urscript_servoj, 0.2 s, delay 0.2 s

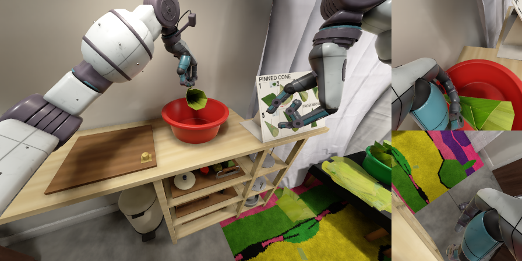R joints 138 61 -74 118 -60 109 25, 588 -234 223, 33 48 -81, -70 -45 -56, 15, tips 22 33 153, 23 83 155, 9 54 93. L joints 121 24 -52 85 72 -101 31, 822 33 231, -25 0 -97, -89 40 22, 0, tips 25 -49 132, 29 -66 135, 9 -56 78. Torso joints 278. Base. Head 0 36. Camera 267 0 403, 81 0 -58, 0 -100 0
servoj([2.4063, 1.0693, -1.2831, 2.0602, -1.0459, 1.8946, 0.4279]) # right
rq_move(222) # right
set_thumb([0.022, 0.033, 0.153]) # right
set_index([0.023, 0.083, 0.155]) # right
set_middle([0.009, 0.054, 0.093]) # right
servoj([2.1088, 0.4254, -0.9122, 1.4839, 1.2563, -1.7685, 0.5333]) # left
rq_move(255) # left
set_thumb([0.025, -0.049, 0.132]) # left
set_index([0.029, -0.066, 0.135]) # left
set_middle([0.009, -0.056, 0.078]) # left
set_torso([0.278])
set_base([0.000, 0.000, 0.0000])
set_head([0.0000, 0.6196])

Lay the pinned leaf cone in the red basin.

servoj([2.4062, 1.0683, -1.2835, 2.0596, -1.0462, 1.8947, 0.4283]) # right
set_middle([0.009, 0.054, 0.092]) # right
set_thumb([0.026, -0.054, 0.130]) # left
set_index([0.030, -0.059, 0.131]) # left
set_base([0.005, -0.003, -0.0118])
